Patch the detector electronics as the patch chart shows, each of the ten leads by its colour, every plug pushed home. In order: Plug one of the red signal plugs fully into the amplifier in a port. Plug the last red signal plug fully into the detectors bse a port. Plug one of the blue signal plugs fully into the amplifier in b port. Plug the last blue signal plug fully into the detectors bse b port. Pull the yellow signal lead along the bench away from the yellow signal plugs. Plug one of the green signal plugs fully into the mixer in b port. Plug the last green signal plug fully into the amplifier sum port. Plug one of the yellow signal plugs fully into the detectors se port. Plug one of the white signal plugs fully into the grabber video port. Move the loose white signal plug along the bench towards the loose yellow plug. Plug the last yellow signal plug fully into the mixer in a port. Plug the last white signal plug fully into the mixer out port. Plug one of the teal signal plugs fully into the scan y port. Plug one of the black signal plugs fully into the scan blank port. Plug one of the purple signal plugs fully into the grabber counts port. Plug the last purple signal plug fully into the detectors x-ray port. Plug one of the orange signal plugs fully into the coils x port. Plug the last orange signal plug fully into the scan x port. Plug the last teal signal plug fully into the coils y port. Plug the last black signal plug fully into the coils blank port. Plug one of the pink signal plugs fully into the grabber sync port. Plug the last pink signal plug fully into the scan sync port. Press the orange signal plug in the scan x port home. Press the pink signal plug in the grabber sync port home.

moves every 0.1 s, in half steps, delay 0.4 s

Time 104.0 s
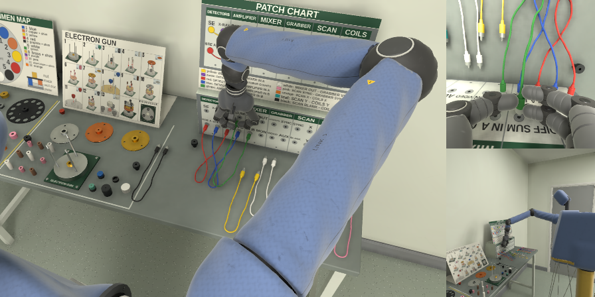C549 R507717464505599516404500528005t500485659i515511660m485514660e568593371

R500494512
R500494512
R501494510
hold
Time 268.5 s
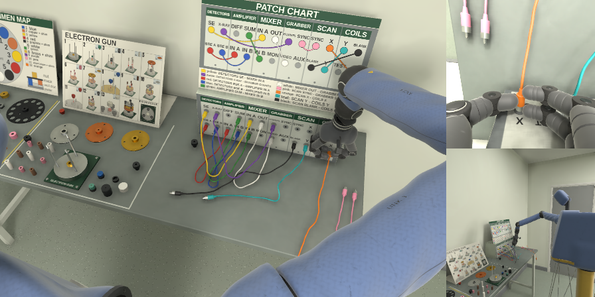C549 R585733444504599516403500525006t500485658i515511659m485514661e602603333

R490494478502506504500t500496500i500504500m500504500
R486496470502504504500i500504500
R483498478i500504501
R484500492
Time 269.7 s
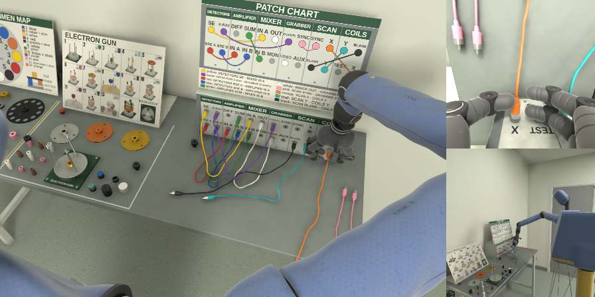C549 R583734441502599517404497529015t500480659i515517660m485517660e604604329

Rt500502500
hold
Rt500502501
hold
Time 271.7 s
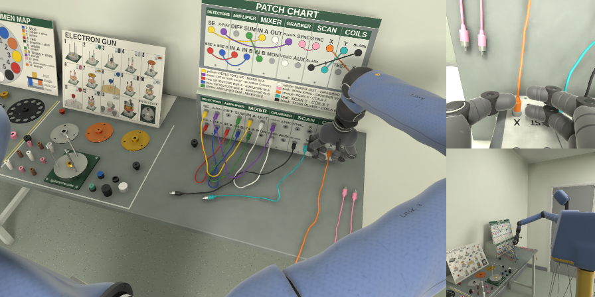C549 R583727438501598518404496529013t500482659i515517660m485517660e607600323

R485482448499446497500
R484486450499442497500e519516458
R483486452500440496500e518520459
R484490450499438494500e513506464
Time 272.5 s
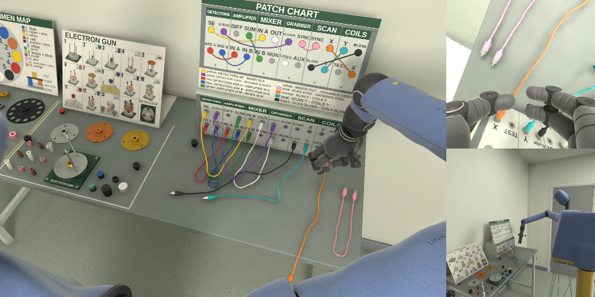C549 R578722420495598517405501470014t500481658i515517660m485517660e613599307

R478498451500430496500e509514475
R477500450498430496500e504502486
R476498452498430496500e502492489
R474498455499428494500
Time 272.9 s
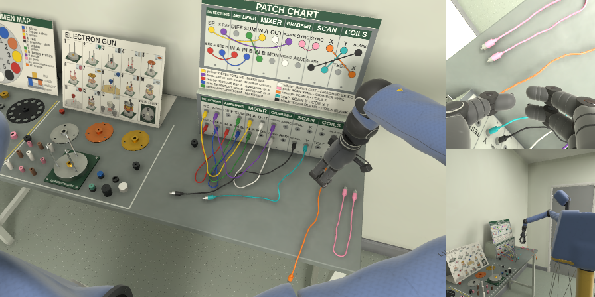C549 R575721412492599513425503433014t500481658i515517660m485517660e614598303

R475500454499430494500
R476498455498432496500
R476498452498432496500e499492497
R475498454499432497500e499486494
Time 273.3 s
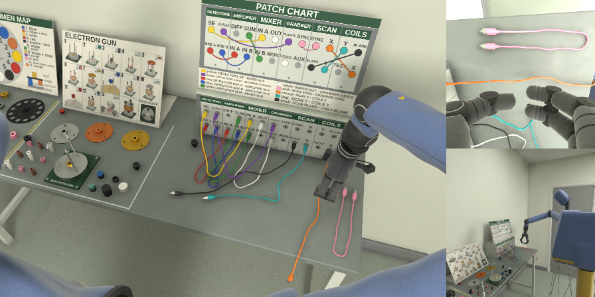C549 R571721402489599508468504405014t500481658i515517660m485517660e616599299

R475498454500432496500
R476500452499436494500
R476498452498438496500
R476500452498440496500
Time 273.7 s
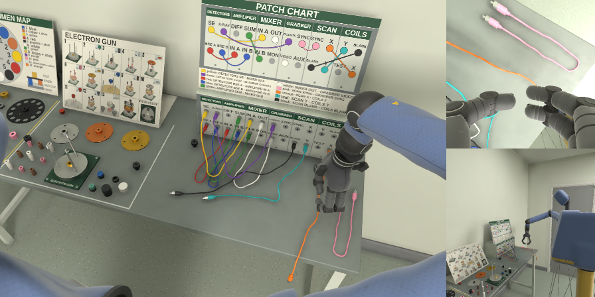C549 R566722392490599502518504402014t500481658i515517660m485517660e616597297

R476500455499442497500e499490494
R480498464499446497500e497490501
R486496477498452496500
R491498488499472497500
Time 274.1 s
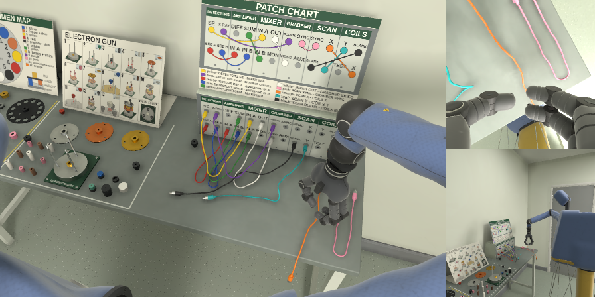C549 R561722381493600498566503425014t500481658i515517660m485517660e616595295

R496498495498490499500
hold
R498498499500500500500
hold
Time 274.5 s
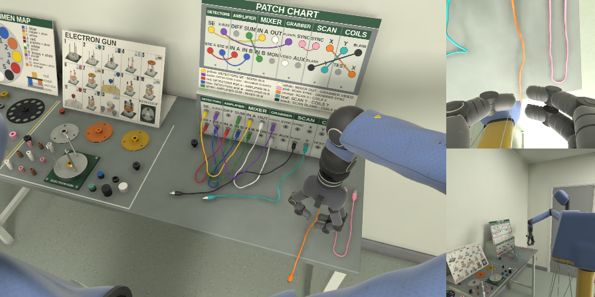C549 R558722375497600496589500454014t500481658i515517660m485517660e615593296

R495500497
R489518488
R482542479500498500500e510548495
R479568470e511564497
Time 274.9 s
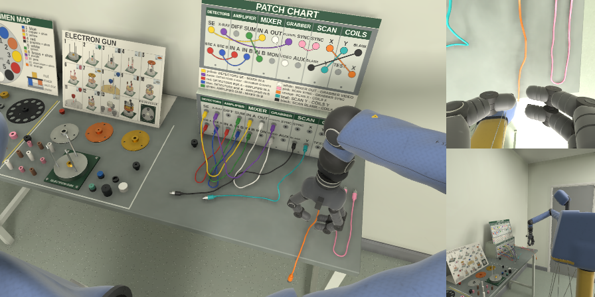C549 R558722374497600495589500455014t500481658i515517660m485517660e615593296

R477584469501498498500
R482574479e507556504
R490556489e508558495
R496538495e506538494
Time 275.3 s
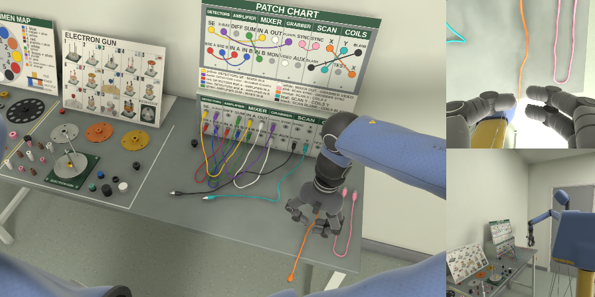C549 R556727372497600495590500455014t500481658i515517660m485517660e616597296

R498526499502500501500
R498516499
R497510498
R498504499
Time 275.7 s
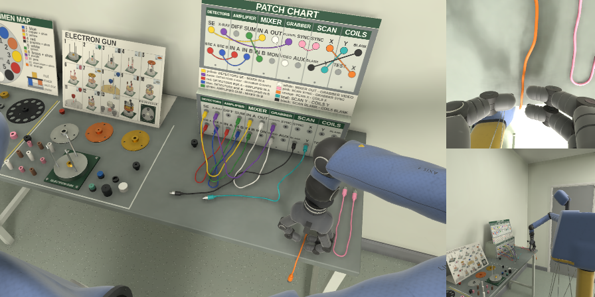C549 R553743368498600495590499456014t500481658i515517660m485517660e617609298

hold
hold
hold
hold
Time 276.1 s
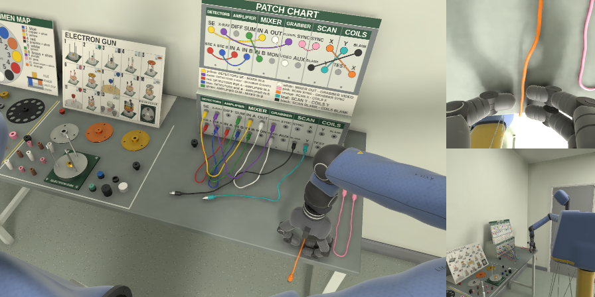C549 R553747368498600495590500456014t500481658i515517660m485517660e617611299

R496496500
hold
hold
R498496499
hold
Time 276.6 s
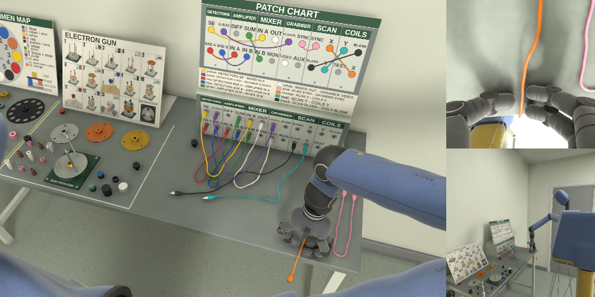C549 R553748368498600496590500456014t500481658i515517660m485517660e617611299

hold
Rt500504500i500496500m500496500
Rt500505500i500495500m500495500
Ri500495500m500495500
Rt500504500i500495500m500495500
Rt500503500i500495500m500495500
Rt500503500i500495500m500495500
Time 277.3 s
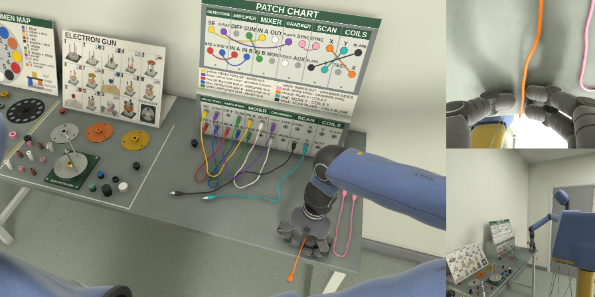C549 R553747368498600496590500456010t500483658i515515660m485516660e617611299

Rt500504500i500495500m500495500
Rt500505500i500494500m500494500
Rt500500499i500494499m500494499
Rt500502498i500497498m500498498
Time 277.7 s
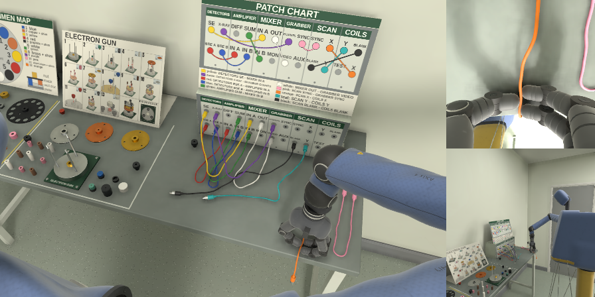C549 R553747368498600496590500456000t500487659i515510660m485511660e617611299

Rt500505497i500496497m500496497
Rt500507497i500496497m500496497
Rt500507497i500495497m500495497
hold
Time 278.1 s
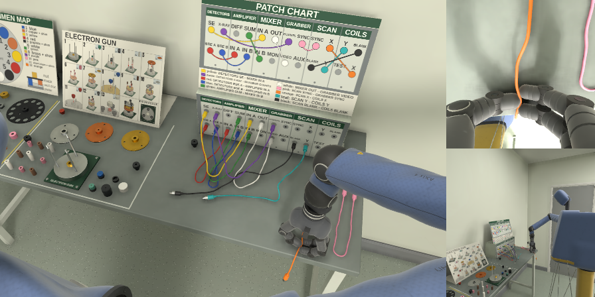C549 R553747368498600496590500456000t500487660i515506662m485507662e617611299

hold
hold
hold
R498490499
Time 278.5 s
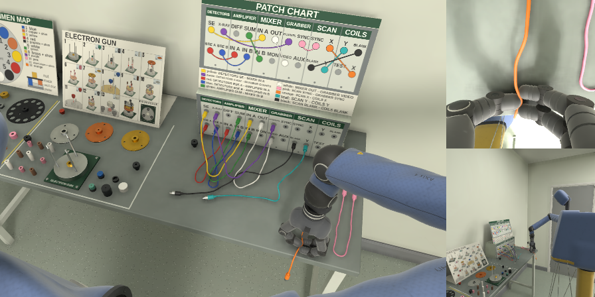C549 R553747368498600496590500456000t500489659i515506661m485507660e617611299

R497482501
R498470503
R500460504
R501448506
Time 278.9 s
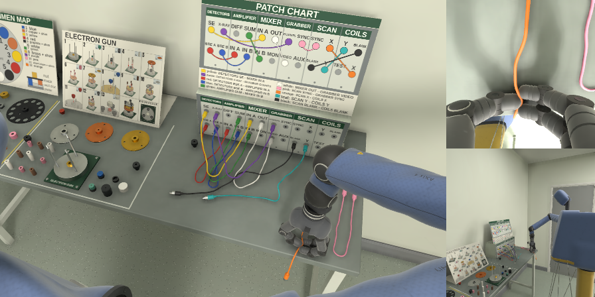C549 R553747368498600496590500456000t500489659i515506661m485507660e617611299

R501440510
R502438513e499472494
R501440517
R503442521
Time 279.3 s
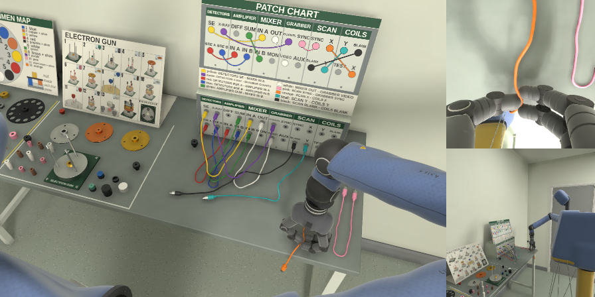C549 R554741369498600496590500456000t500489659i515506661m485507660e617610297

R504444524
R503444525498510499500
R503444530498522499500
R502446532500536500500e494480506
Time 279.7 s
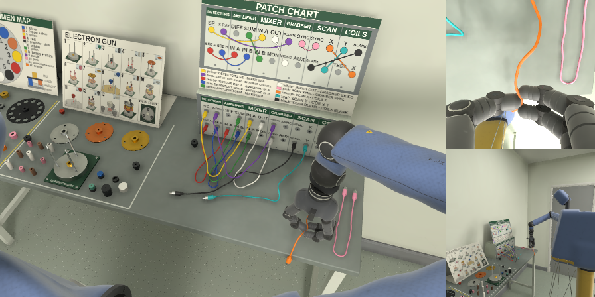C549 R555727373498600496590501456000t500490659i515506661m485507660e617603296

R500448531500546500500e495480504
R498448534500552500500e495484508
R494450536500554500500e492476514
R488456538500556500500e485458521
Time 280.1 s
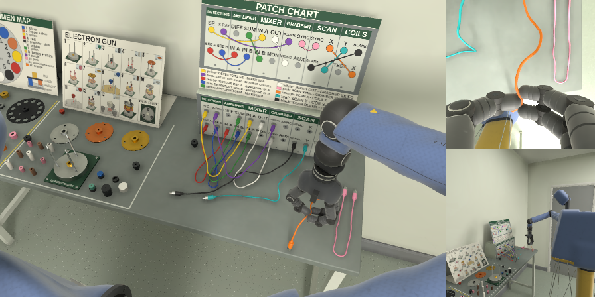C549 R556716379497600496582500443000t500490659i515506661m485507660e616598297

R480460537500558500500e483462527
R464468532500558500500e485478531
R454480525500558500500e489496533
R451492514500556500500e493504526
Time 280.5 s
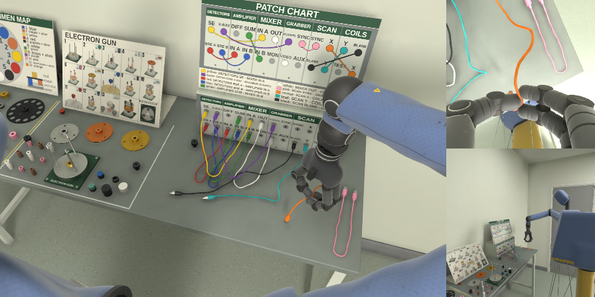C549 R555708386496600497559501419000t500490659i515506661m485507660e615594299

R455498508500554500500e495504520
R462500500500550500500e496506514
R469500500500544500500e498506511
R483500501500526500500
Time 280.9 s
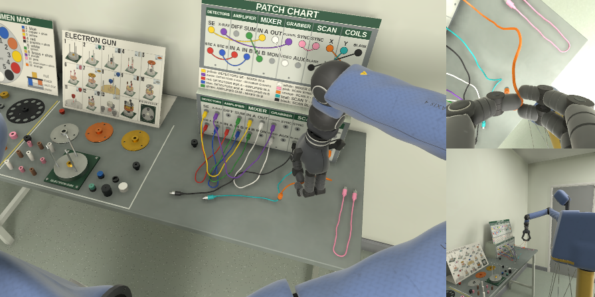C549 R547703393495600499515500401000t500490659i515506661m485507660e611588307

R493498500
hold
R497496498502500501500
hold
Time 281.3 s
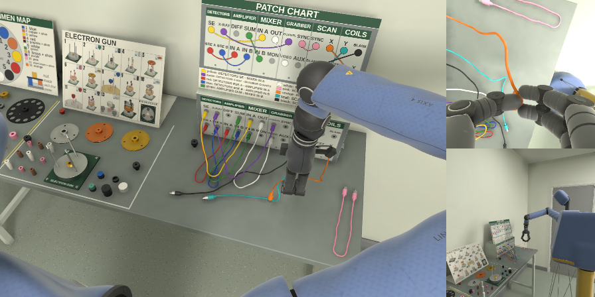C549 R541703393495600501486500401000t500490659i515506661m485507660e610588310

hold
hold
hold
hold
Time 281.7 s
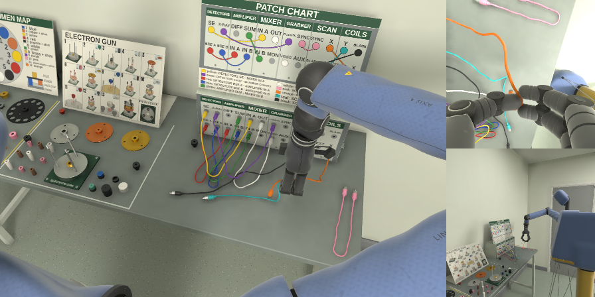C549 R541703393495600501485500401000t500490659i515506661m485507660e610588310

hold
hold
hold
hold
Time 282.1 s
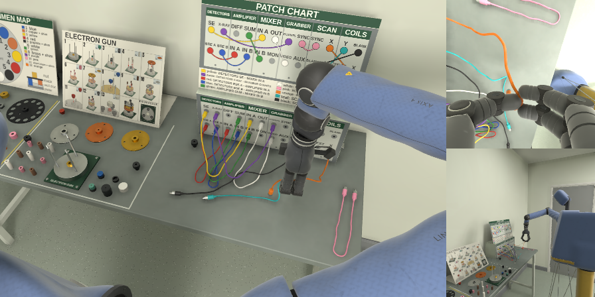C549 R541703393495600501485500401000t500490659i515506661m485507660e610588310

hold
hold
hold
hold
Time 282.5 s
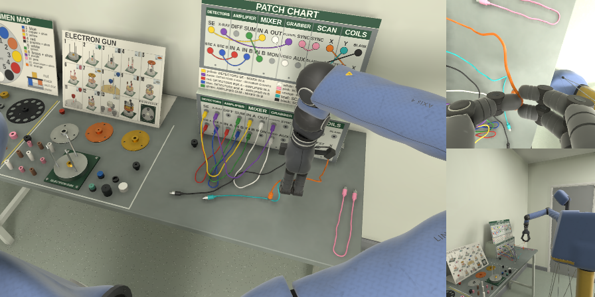C549 R541703393495600501485500401000t500490659i515506661m485507660e610588310

hold
hold
hold
hold
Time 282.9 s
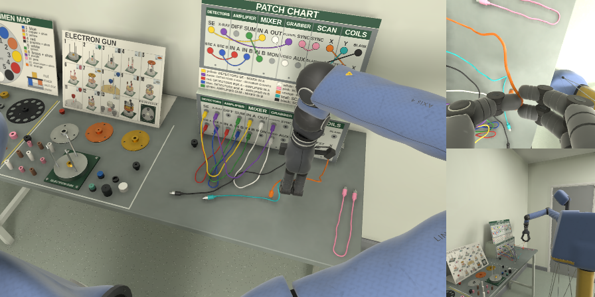C549 R541703393495600501485500401000t500490659i515506661m485507660e610588310

hold
hold
hold
hold
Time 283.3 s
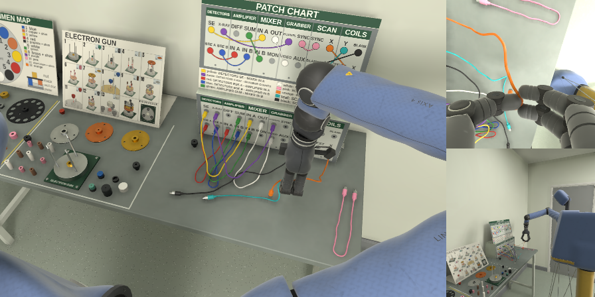C549 R541703393495600501485500401000t500490659i515506661m485507660e610588310

hold
hold
hold
hold
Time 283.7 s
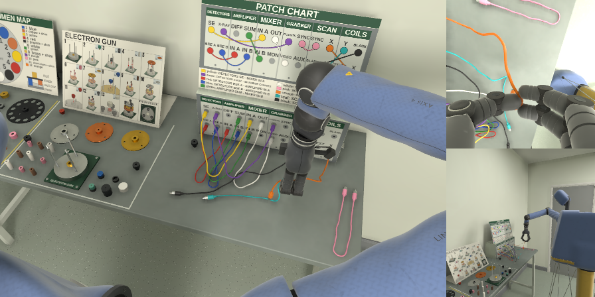C549 R541703393495600501485500401000t500490659i515506661m485507660e610588310

hold
hold
hold
hold
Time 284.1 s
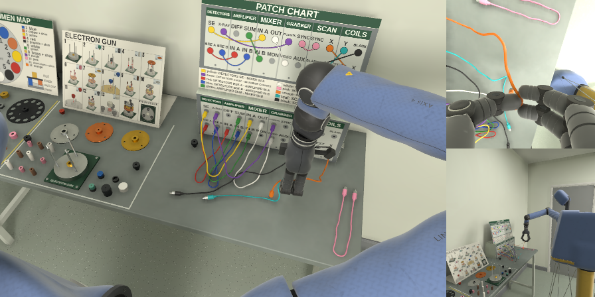C549 R541703393495600501485500401000t500490659i515506661m485507660e610588310

hold
hold
hold
hold
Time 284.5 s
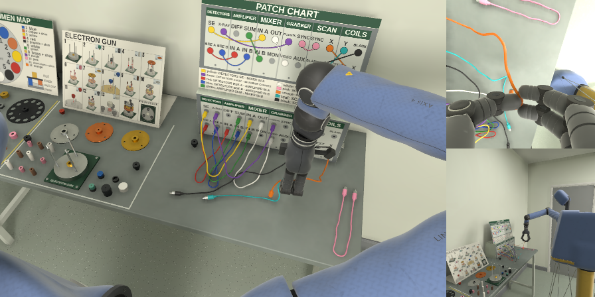C549 R541703393495600501485500401000t500490659i515506661m485507660e610588310

hold
hold
hold
hold
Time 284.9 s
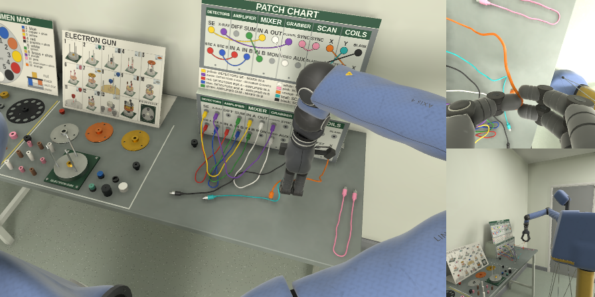C549 R541703393495600501485500401000t500490659i515506661m485507660e610588310

hold
hold
hold
hold
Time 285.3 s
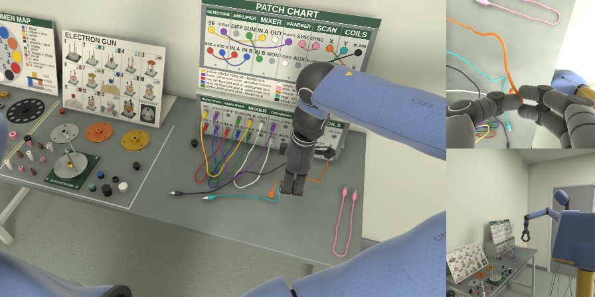C549 R541703393495600501485500401000t500490659i515506661m485507660e610588310

hold
hold
hold
hold
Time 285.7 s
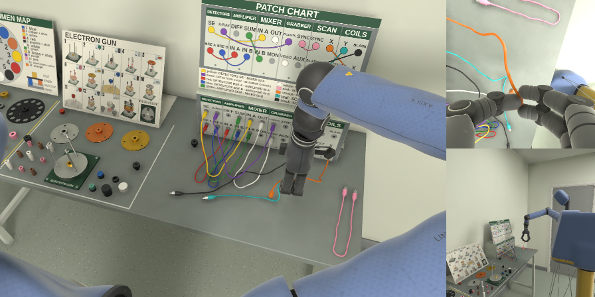C549 R541703393495600501485500401000t500490659i515506661m485507660e610588310

R497498498500498500500
R493504496500488500500
R489512495500478500500
R485522493500470500500
